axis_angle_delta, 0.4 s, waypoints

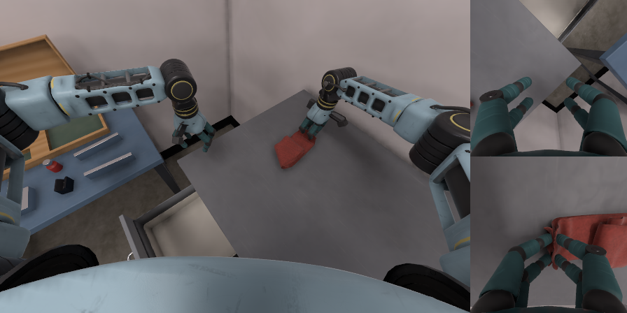R 589 -262 231, -3 3 -100, -69 73 5, 1, tips 19 -1 130, 19 16 129, -19 15 130, -19 -2 131. L 458 142 316, 0 0 -100, 18 98 0, 50, tips 19 33 131, 19 -33 131, -19 -33 131, -19 34 131. Base. Head 3 58. Camera 123 3 786, 52 3 -85, 5 -100 0

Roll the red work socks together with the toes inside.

right position: -0.7 0.7 2.5; rotation: -0.76 -0.60 -0.23 2.4; gripper: 0.0; thumb: 0.0 2.6 -1.9; index: 0.0 -3.8 -2.4; middle: 0.0 -3.9 -2.6; ring: 0.0 3.8 -3.3
left position: 0.0 0.0 0.0; rotation: -0.89 -0.46 -0.01 0.1; gripper: 5.0; thumb: 0.0 0.0 0.0; index: 0.0 0.0 0.0; middle: 0.0 -0.1 0.0; ring: 0.0 0.0 0.0
base: 0.0 0.0 0.0
head: 0.0 -0.1
